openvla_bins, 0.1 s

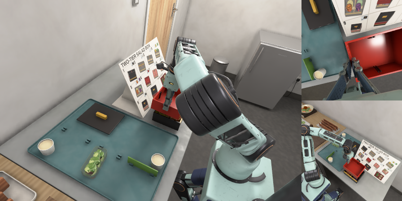R 73 24 806, -16 75 65, 41 -54 73, 5. Base. Camera 663, 12 -76 -64

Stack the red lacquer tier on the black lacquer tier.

132 130 131 127 126 129 0 128 128 128
